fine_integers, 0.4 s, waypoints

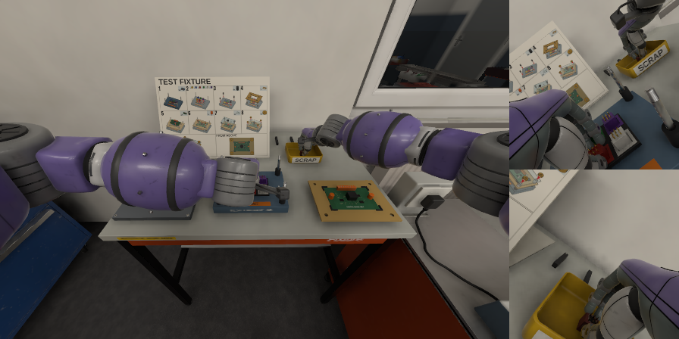R 763 -194 29, 25 1 -97, 97 2 25, 12, tips 15 34 124, 23 61 125, 6 61 125, -10 43 56. L 540 10 55, 23 0 -97, -97 6 -23, 12, tips 15 -33 124, 24 -60 125, 6 -59 126, -11 -43 56. Base. Head 0 40. Camera 200 0 409, 76 0 -65, 0 -100 0
76328,-19439,2942,20636,21139,2676,1209,1511,3381,12412,2340,6100,12487,640,6081,12480,-1000,4290,5599,54047,991,5466,-20251,21582,-2405,1179,1474,-3275,12440,2399,-5993,12544,607,-5914,12563,-1076,-4320,5560,0,0,0,6,7040

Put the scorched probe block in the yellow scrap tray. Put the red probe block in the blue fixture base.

76328,-19439,3342,20694,21072,2676,1810,1499,3027,12430,2298,6510,12496,634,6331,12478,-999,4137,5600,54047,1191,5666,-19918,21416,-2825,1781,1492,-2927,12457,2414,-6271,12540,640,-6185,12568,-1080,-4327,5563,-15,-18,-5,0,7039
